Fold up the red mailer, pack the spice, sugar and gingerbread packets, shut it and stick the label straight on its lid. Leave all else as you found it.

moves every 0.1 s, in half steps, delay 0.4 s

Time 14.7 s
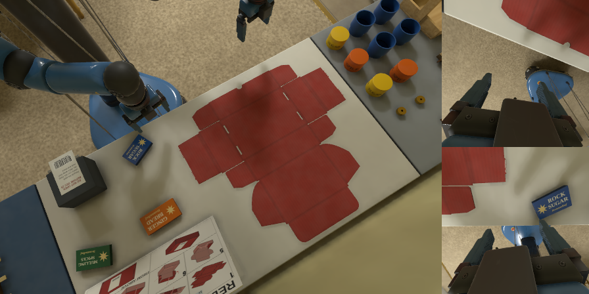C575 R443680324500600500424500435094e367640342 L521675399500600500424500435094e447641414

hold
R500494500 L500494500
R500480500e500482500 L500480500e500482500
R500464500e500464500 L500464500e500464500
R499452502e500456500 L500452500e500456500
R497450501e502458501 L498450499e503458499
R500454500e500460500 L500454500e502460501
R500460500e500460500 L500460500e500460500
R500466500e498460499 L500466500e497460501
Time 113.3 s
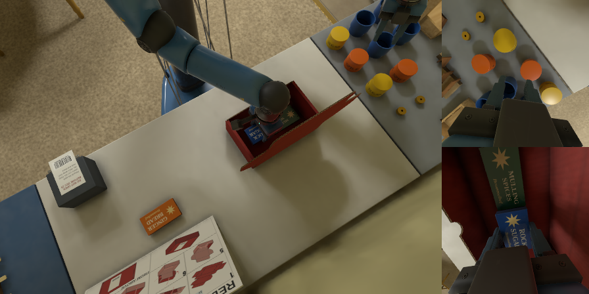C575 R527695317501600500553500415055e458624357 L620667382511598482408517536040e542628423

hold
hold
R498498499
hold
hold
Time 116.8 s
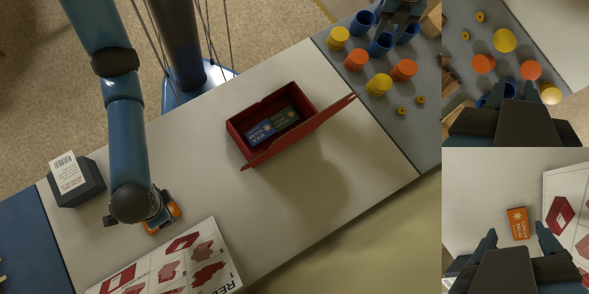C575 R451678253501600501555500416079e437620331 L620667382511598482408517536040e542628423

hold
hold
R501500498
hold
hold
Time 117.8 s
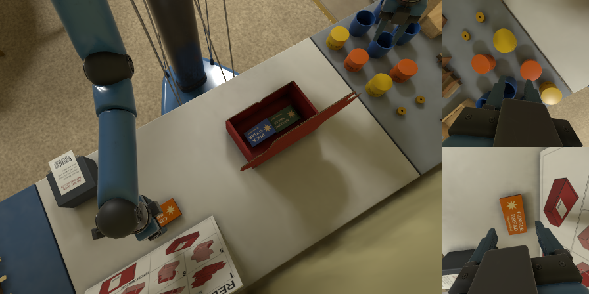C575 R450679251500600500555500416079e436619330 L620667382511598482408517536040e542628423

R500552500
R499540502
R499520502
hold
R500500500
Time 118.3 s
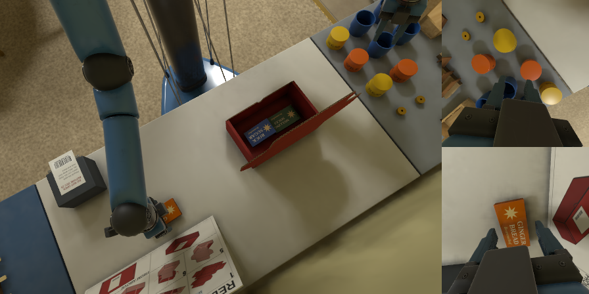C575 R450696251500600500555500416079e437617327 L620667382511598482408517536040e542628423

R500500500500498500464
hold
hold
hold
hold
hold
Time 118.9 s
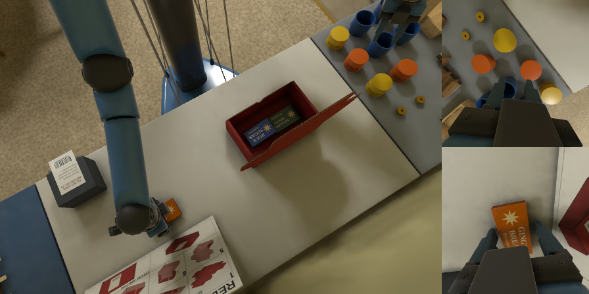C575 R450699251500600500555500417079e437617326 L620667382511598482408517536040e542628423

R500494500
R500466500
R500434500
R500410500
R499408502
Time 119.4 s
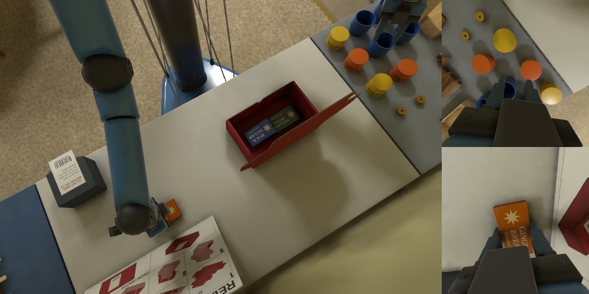C575 R450698251500600500555500417056e437617326 L620667382511598482408517536040e542628423

R499440502
hold
hold
hold
R527476526
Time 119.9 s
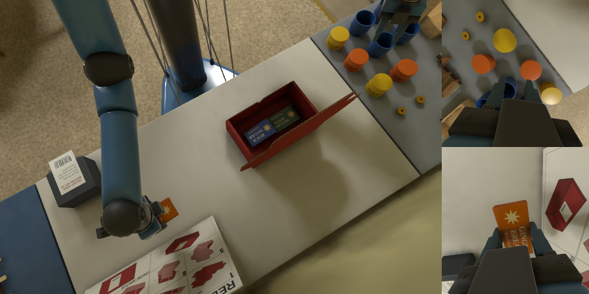C575 R450679251500600500555500417056e436619330 L620667383511598482408517535040e542628423

R556456554500502500500
R568468575
R569488582
R571498585
R571500583500502500500
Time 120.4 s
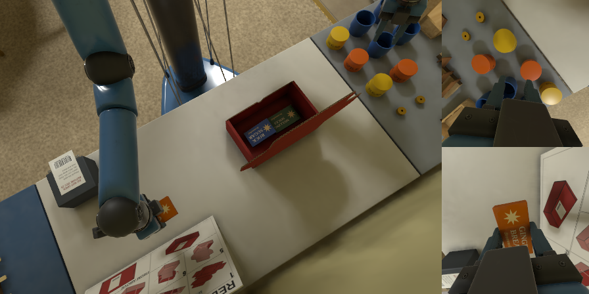C575 R454675255500600500555500417056e438621335 L620667382511598482408517536040e542628423

R572500581
R573498579
R576498576503502499500
R581500573
R585500568
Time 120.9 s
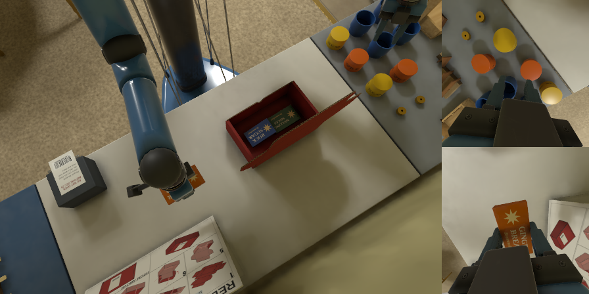C575 R476672279500600499554499416056e440627350 L620667382511598482408517536040e542628423

R588502565
R591502562
R592500558
R593500556
R593500556
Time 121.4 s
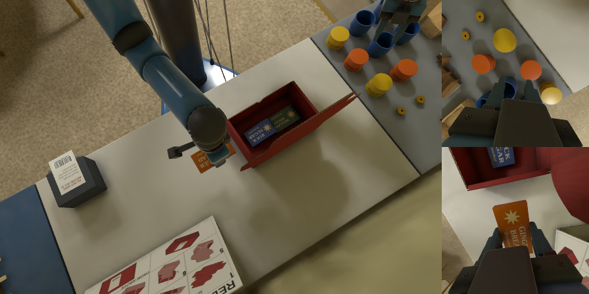C575 R496672297500600500553500415056e445628357 L620667382511598482408517535040e542628423

R593500556
R591506556
R577528547
R558552534
R530574518
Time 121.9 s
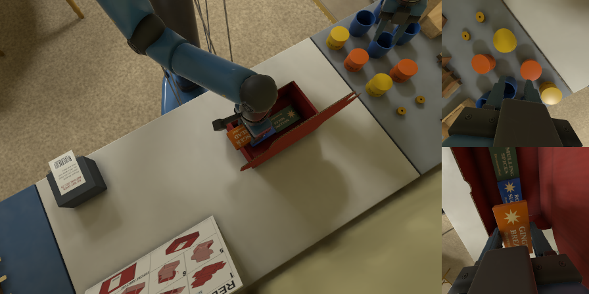C575 R523673315499600500553500415056e456625357 L620667382511598482408517535040e542628423

R509582505
R498566499
R499542497499500497513
R499532497
hold
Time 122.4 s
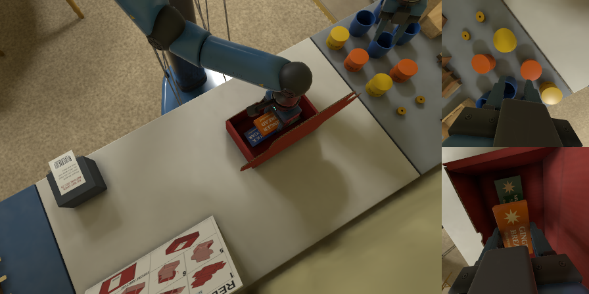C575 R536686323499600500553500415056e465622357 L620667383511598482408517535040e542628423

R495532496
R502508494500500500500
hold
hold
hold
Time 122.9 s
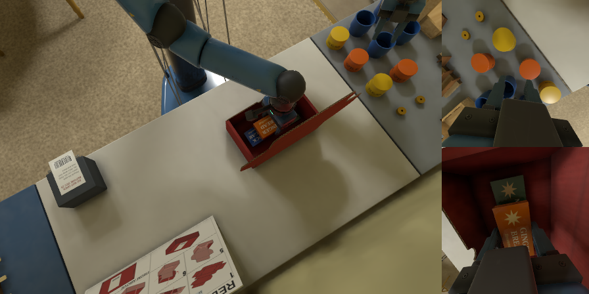C575 R536694323500600500553500415069e465622357 L620667383511598482408517535040e542628423

hold
hold
hold
hold
R500452500 L472500482495512503500
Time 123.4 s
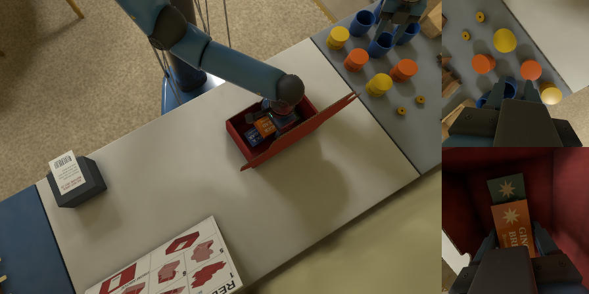C575 R536694324500600500553500415069e465622357 L620667383511598482408517535040e542628423

R496406499501500498471 L444500465490526505500
R476404490500498494500 L436500458488530504500
R453426478500498487500 L437500456488530504500
R430454462503498480500 L437502456487530506500
R413478452502498475500 L437502456487530506500
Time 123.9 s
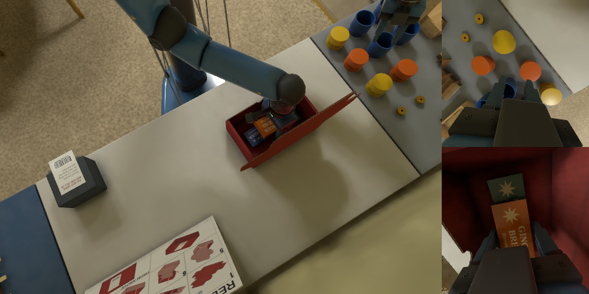C575 R537687323500600500553500415069e464622357 L616667379508597479410516541040e539628423

R407488450501498473500 L436502458487530506500
R406488452501496473500 L438500458487530506500
R406488452501496473500 L438500458487530506500
R409488451501498473500 L437502460487530506500
R409488451500498475500 L437502460487530506500
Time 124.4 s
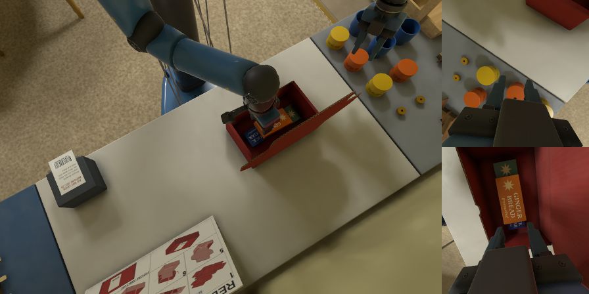C575 R517672313521598501554490416040e444629362 L597668366494594466427519565040e533630425

R414488454499498477500 L441500461487528506500
R448492472501498485500 L464500475492518504500
R484498490
hold
hold
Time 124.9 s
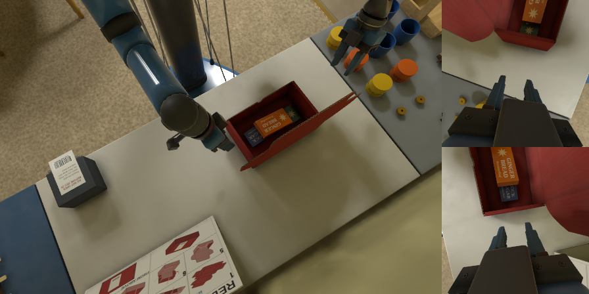C575 R494669300543590503552478418040e431631368 L581668355480589460445523580040e529630425

hold
hold
R498494499 L498494499
R500482500e499482502 L500482500e500482500
R500466500e499464502 L500466500e500464500
